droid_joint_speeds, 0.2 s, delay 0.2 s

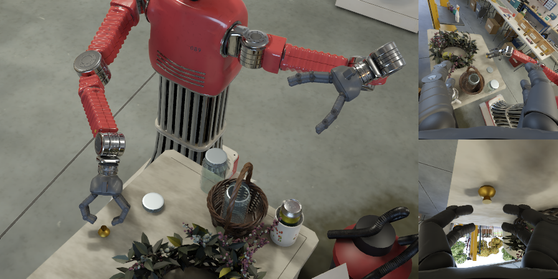R joints 83 -8 -79 47 51 -53 -60, 740 165 813, 56 33 -76, -51 86 0, 47, tips 18 -31 131, 18 31 130, -18 31 131, -18 -31 130. L joints 93 106 -41 90 -44 89 -100, 357 547 1234, 68 -55 -48, -41 -83 37, 126, tips 18 74 147, 18 -74 147, -18 -74 147, -18 74 147. Torso joints 321. Camera 1495 862 2237, -62 -32 -71, -54 84 9

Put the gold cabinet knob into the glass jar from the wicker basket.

[-0.02, -0.07, 0.01, -0.16, 0.02, 0.07, -0.08, 0.63, 0.000, 0.000, 0.000, 0.000, 0.000, 0.000, 0.000, 0.000, 0.000, 0.000, 0.000, 0.000, 0.00, 0.00, 0.00, 0.00, 0.00, 0.00, 0.00, 0.00, 0.000, 0.000, 0.000, 0.000, 0.000, 0.000, 0.000, 0.000, 0.000, 0.000, 0.000, 0.000, 0.000]
